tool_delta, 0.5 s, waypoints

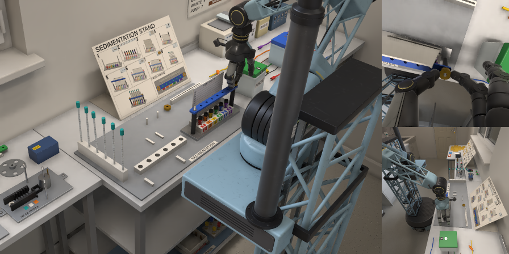R 230 1019 1656, 0 100 0, 48 0 88, 23, tips 0 -25 176, 30 94 176, 0 22 178, -30 94 176. Camera 1952, 4 60 80, 100 -6 0

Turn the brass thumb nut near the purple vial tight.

R500500487500500499511t500493500i500508496m500507500r500508496
